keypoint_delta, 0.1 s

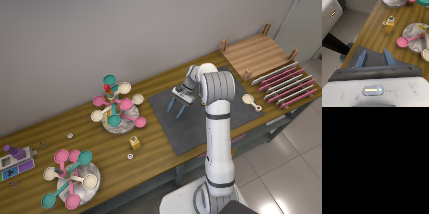R 18 1006 523, -46 70 -55, -77 -1 63, 48. Base. Camera 1193, -4 87 48, 100 5 0

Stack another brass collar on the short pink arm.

R555515518489502505496502512
